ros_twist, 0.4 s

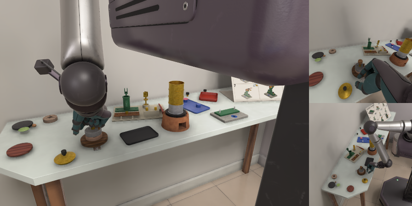R 362 233 102, 36 39 -85, 77 -64 3, 1, tips 15 34 125, 16 57 125, 7 44 71, -10 41 63, -21 39 57. Base. Camera -145 239 352, 85 -39 -36, -42 -91 0

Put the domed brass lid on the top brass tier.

twist: {linear: {x: -0.008, y: 0.034, z: -0.039}, angular: {x: 0.11, y: -0.03, z: -0.07}}
gripper: {position: 0.001}
thumb: {thumb_x: 0.000, thumb_y: 0.000, thumb_z: 0.000}
index: {index_x: 0.000, index_y: 0.000, index_z: 0.000}
middle: {middle_x: 0.000, middle_y: 0.000, middle_z: 0.000}
ring: {ring_x: 0.000, ring_y: 0.000, ring_z: 0.000}
little: {little_x: 0.000, little_y: 0.000, little_z: 0.000}
cmd_vel: {linear: {x: 0.000, y: 0.000}, angular: {z: 0.000}}
